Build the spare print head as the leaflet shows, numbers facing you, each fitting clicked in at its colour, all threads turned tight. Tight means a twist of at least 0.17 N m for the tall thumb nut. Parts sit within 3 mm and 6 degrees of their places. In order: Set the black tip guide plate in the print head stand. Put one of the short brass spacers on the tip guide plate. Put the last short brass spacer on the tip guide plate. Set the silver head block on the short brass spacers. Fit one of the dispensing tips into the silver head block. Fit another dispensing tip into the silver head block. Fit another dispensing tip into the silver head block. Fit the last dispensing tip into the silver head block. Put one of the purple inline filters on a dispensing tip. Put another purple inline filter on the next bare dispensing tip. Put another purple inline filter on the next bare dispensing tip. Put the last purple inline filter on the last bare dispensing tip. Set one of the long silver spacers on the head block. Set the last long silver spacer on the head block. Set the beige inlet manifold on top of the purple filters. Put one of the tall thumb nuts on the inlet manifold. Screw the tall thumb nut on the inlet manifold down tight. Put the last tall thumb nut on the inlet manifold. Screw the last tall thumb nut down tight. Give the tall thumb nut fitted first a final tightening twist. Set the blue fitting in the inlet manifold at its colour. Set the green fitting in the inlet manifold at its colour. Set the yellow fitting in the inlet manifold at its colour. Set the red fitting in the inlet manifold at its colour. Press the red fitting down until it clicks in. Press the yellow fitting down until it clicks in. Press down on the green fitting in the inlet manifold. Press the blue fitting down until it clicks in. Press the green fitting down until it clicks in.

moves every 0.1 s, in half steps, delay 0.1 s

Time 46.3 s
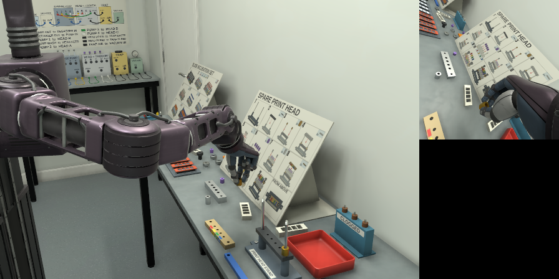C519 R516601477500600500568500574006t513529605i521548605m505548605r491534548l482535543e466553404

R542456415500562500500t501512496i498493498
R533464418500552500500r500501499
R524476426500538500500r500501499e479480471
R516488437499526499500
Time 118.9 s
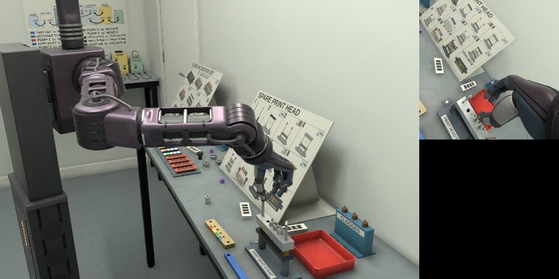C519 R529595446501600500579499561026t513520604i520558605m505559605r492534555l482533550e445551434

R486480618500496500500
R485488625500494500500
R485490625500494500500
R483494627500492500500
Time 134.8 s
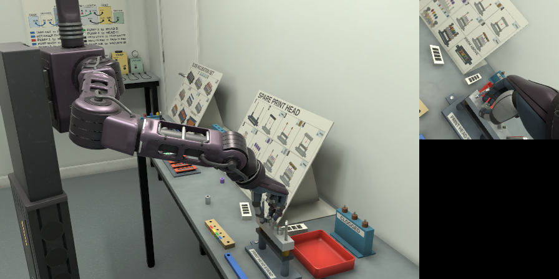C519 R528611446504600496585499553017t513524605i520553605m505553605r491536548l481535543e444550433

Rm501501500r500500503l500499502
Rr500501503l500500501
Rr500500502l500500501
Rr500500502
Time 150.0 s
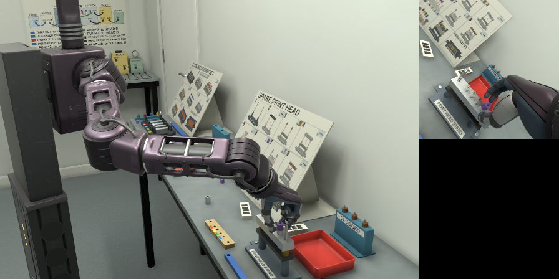C519 R532608434504600502585496552027t512520604i520560605m505559605r492535551l482534547e448562436

Rr500500502
Rl500500501
Rr500499503l501499502
R500496503
R500480503
R500462503
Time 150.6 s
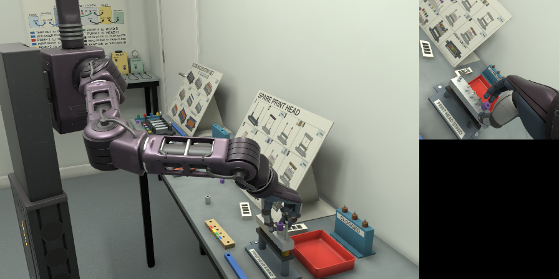C519 R532608434504600502585496552027t512519604i520559605m505559605r492533555l482533550e448562436

R498448504
R498448507
R495460524497500497500
R491472546495498494500
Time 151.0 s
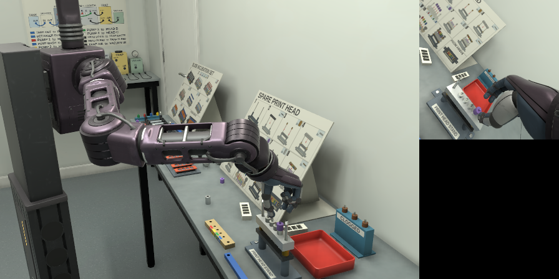C519 R532599434504600502585496552027t512519604i520559605m505559605r492533556l482533550e448559435

R488468573493494493500e473502495
R489456592496490493500e486500497
R491450603497486497500e501492499
R494450609500484500500e514488501
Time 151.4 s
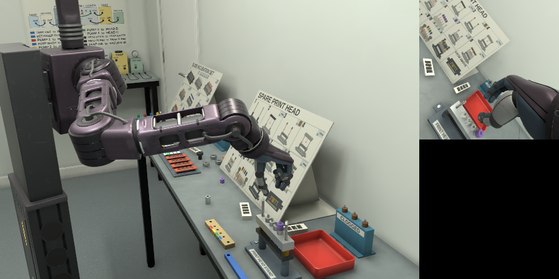C519 R530592448508600498583494556027t512519604i520559605m505559605r492533556l482533550e443559434

R495454613501484501500e524486502
R492458616503486503500e528488504
R491464617504490504500
R489470618504492504500
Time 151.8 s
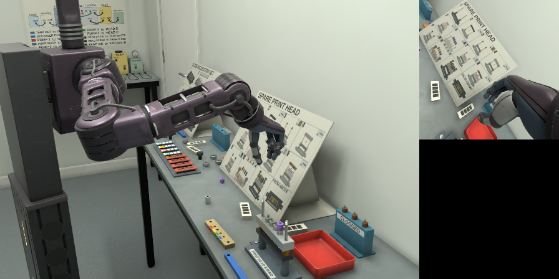C519 R529583469507600499577495564027t512519604i520559605m505559605r492533556l482533550e447556435

R488476620504494504500
R485480620
R483486621504498502500
R482492622504500502500e558484522
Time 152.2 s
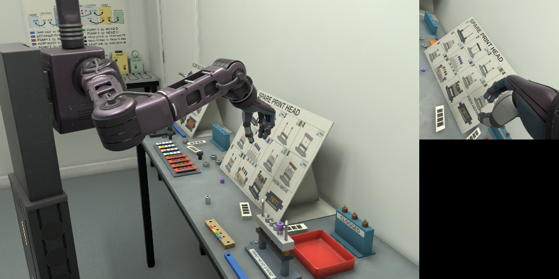C519 R526578492505600501575495566027t512519604i520559605m505559605r492533556l482533550e454552436

R481498621503502503500e564486528
R481502621501506501500
R481506621501508501500
R478512621503508500500
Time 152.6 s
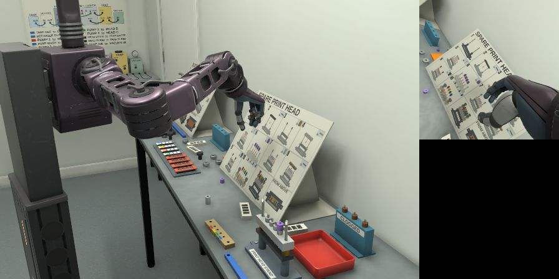C519 R522578515504600502576495564027t512519604i520559605m505559605r492533556l482533550e467548442

R479516619503508500500
R478520618503510500500
R479524617503512500500
R478528618501514499500
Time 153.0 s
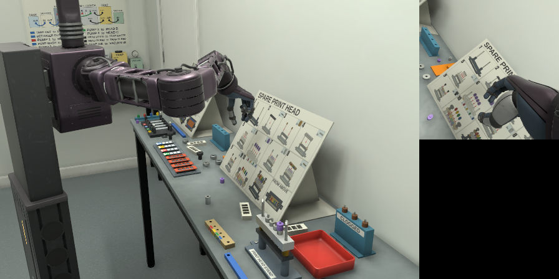C519 R518582538504600503580495560027t512519604i520559605m505559605r492533556l482533550e483542454

R479534617500514497500
R478540615500516497500
R480544611501516499500e558486634
R481548610500516497500e546476642
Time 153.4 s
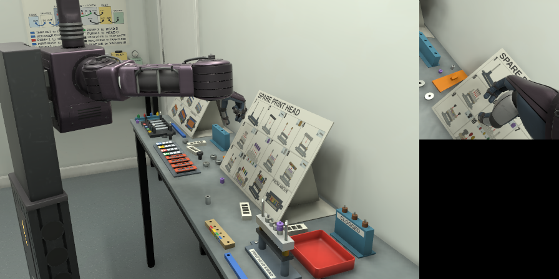C519 R514589560505600503585494552027t512519604i520559605m505559605r492533556l482533550e499540476

R484552607499516496500e532466650
R485558606499518496500e517470658
R490564601500518497500e502480656
R491568597500516497500e489494648
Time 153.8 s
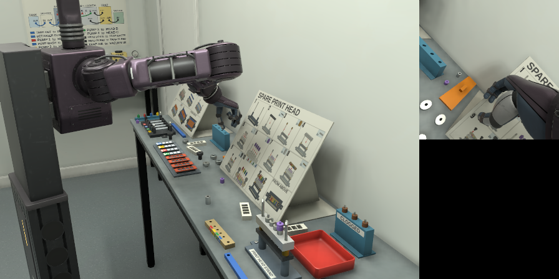C519 R512600581508600501591493542027t512519604i520559605m505559605r492533556l482533550e506534506

R496572593499514499500e483518629
R500576589499512501500e478540615
R508574580500508503500
R511568571500504506500
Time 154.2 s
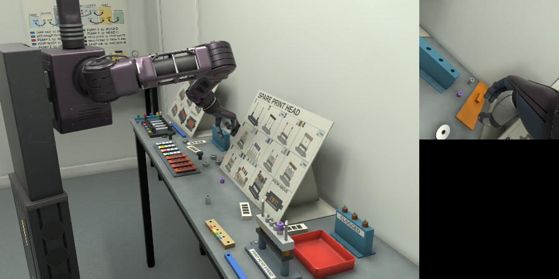C519 R512614599508600499594493533027t512519604i520559605m505559605r492533556l482533550e503537532

R514556557502500509500
R514544544502498509500
R511530530502496509500
R506518522501496507500
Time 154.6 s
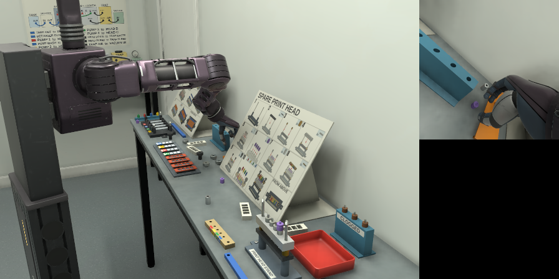C519 R514625609502600500594498533027t512519604i520559605m505559605r492533556l482533550e499547542

R504508513
hold
hold
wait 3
R497498497
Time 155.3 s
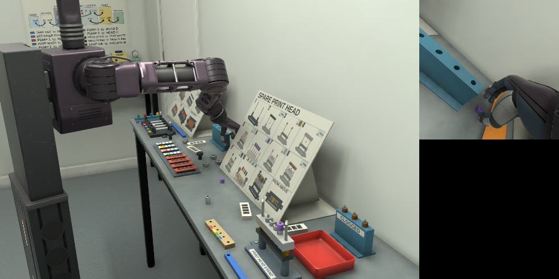C519 R515627612500600500594500534027t512519604i520559605m505559605r492533556l482533550e499549544

R496498496
hold
hold
hold
R500514503
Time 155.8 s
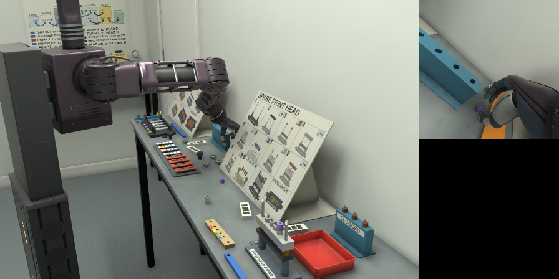C519 R515626611500600500594500534027t512519604i520559605m505559605r492533556l482533550e499549544

R503530503
R501536501
R499532501e496534498
R497518500
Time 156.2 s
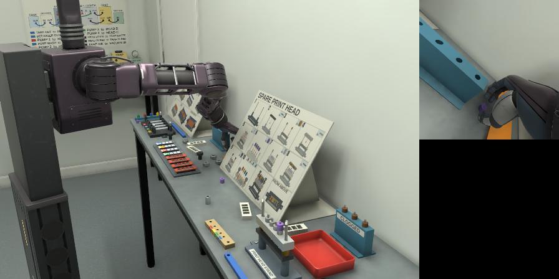C519 R516632611500600500594500534027t512519604i520559605m505559605r492533556l482533550e498553544

hold
hold
hold
Rt500505500i500495500m500496500
hold
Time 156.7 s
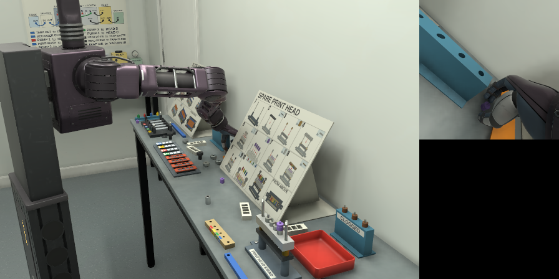C519 R516634611500600500594500534027t512519604i520559605m505559605r492533556l482533550e498556544

Ri500494500m500495500
Rt500504500i500494500m500495500
Ri500494500m500495500
Rt500504500i500494500m500495500
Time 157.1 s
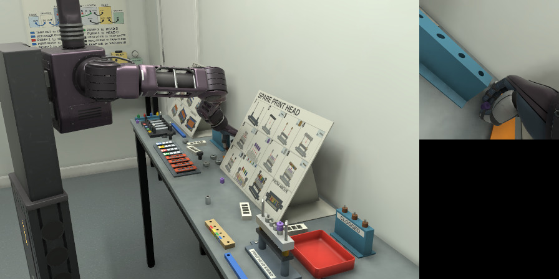C519 R516634611500600500594500534014t512525604i520551606m505553605r492533556l482533550e498556544

Rt500504500i500494500m500495500
Rt500504500i500494500m500495500
Rt500501500i499498499m500499500
Rt501506498i499497498m500498498r500500499
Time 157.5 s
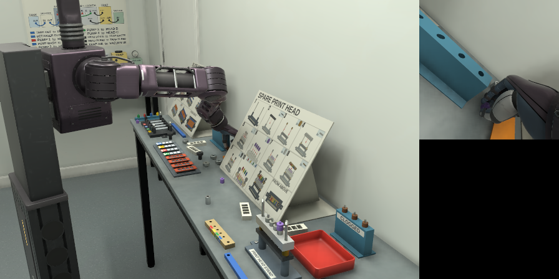C519 R516633611500600500594500534008t512527605i521546606m505548606r492533556l482533550e498556544

Rt502512496i498496497m500496497r500500497l500500498
hold
R497496500i499495498m500495498l501500498
R497478500t501510497r500500498l501500498
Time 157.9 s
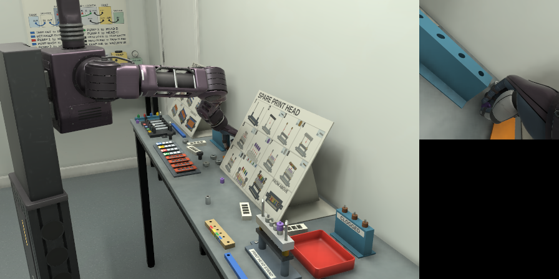C519 R516634611500600500594500534006t513528604i520546605m506549605r492533553l482533548e498556544

R496456498t500510497r500500498
R490426495500490500500r500500498l500500498
R483404491500480500500i499495499r500500498l500500498e520432465
R478386488500468500500e519414456
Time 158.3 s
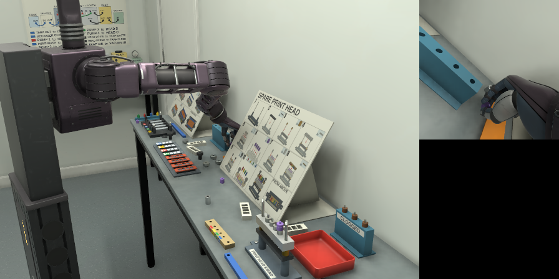C519 R515624611500600500593500538006t512528604i520545605m506549605r492533551l483533546e500551542

R474382486500462500500m499494498r499500498l500501498
R472382485500458500500
R472384485500458500500
R474394486500464500500r500501499l500501499
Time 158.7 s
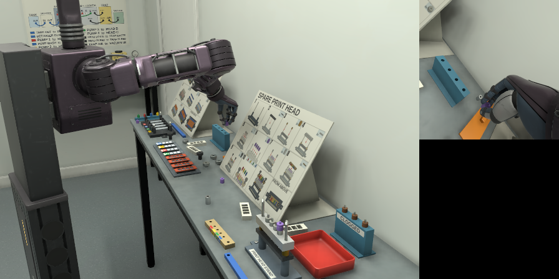C519 R510601608500600501580499559006t512528604i520545606m505549605r492533549l482534544e503535532

R477406486497470500500e496442460
R481426491499478501500e493452471
R485444495500486500500
R492470497500494500500m500494497r500501499l500501499
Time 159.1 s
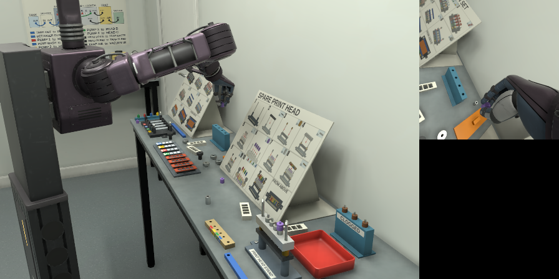C519 R507584605500600500568500573006t512528604i520545605m505549605r492534548l482534543e503524524

R496488498
hold
hold
Rr500501500 B499498497
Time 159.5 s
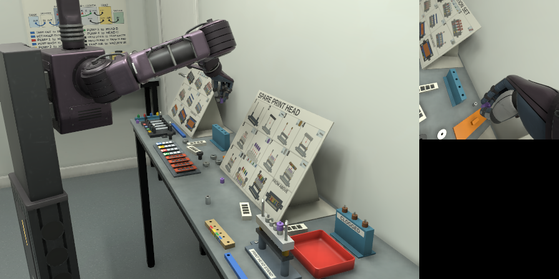C519 R506582605500600500567500574006t512528604i520545605m505548605r492535547l482535542e502522522

B498494490
B496488478
B494482466
B491475455
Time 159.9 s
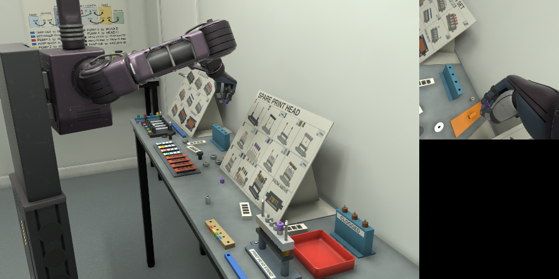C519 R510582597500600500570500571006t512528604i520545605m505548605r492536547l482535542e503522516

B489470446
B487466437
B486463431
B485460426
